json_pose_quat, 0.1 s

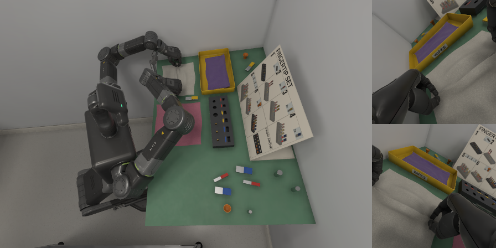R 443 213 25, 6 20 -98, 94 -34 -1, 0, tips 16 40 122, 16 56 124, 7 45 63, -10 43 56, -22 42 51. L 512 391 24, 2 6 -100, -93 36 0, 0, tips 17 -41 122, 17 -55 124, 7 -45 63, -10 -43 56, -22 -42 51. Base. Camera 361 -442 846, 5 46 -89, 92 -38 -14
{"right": {"position": [0.443, 0.213, 0.025], "rotation": [0.065, -0.813, -0.573, -0.084], "gripper": 0.000, "thumb": [0.016, 0.040, 0.122], "index": [0.016, 0.056, 0.124], "middle": [0.007, 0.045, 0.063], "ring": [-0.010, 0.043, 0.056], "little": [-0.022, 0.042, 0.051]}, "left": {"position": [0.512, 0.391, 0.024], "rotation": [0.027, -0.566, 0.824, 0.020], "gripper": 0.000, "thumb": [0.017, -0.041, 0.122], "index": [0.017, -0.055, 0.124], "middle": [0.007, -0.045, 0.063], "ring": [-0.010, -0.043, 0.056], "little": [-0.022, -0.042, 0.051]}, "base": [0.000, 0.000, 0.000]}

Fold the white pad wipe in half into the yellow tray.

{"right": {"position": [0.443, 0.212, 0.033], "thumb": [0.017, 0.051, 0.118], "index": [0.018, 0.044, 0.119], "middle": [0.006, 0.045, 0.063]}, "left": {"position": [0.513, 0.391, 0.031], "thumb": [0.017, -0.050, 0.119], "index": [0.019, -0.042, 0.119], "middle": [0.007, -0.045, 0.064]}}
